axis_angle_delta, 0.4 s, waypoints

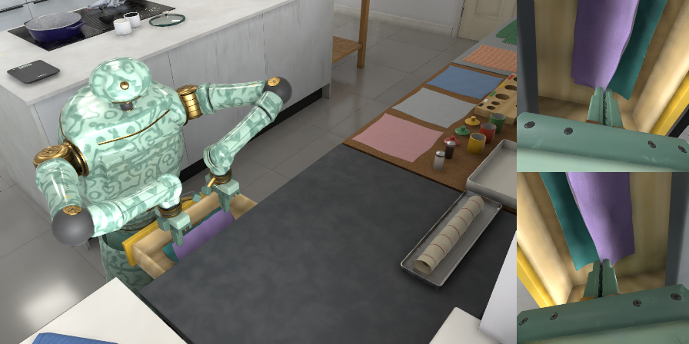R 396 -65 757, 0 0 -100, 100 2 0, 2. L 394 135 756, 0 0 -100, -100 -1 0, 2. Base. Camera 1297 -563 1734, -58 55 -60, 72 69 -6

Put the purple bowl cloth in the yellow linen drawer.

right position: -2.8 -0.1 -1.9; rotation: -0.80 0.59 0.05 0.2; gripper: 0.0
left position: -2.8 -0.1 -1.9; gripper: 0.0
base: 0.0 0.0 0.0
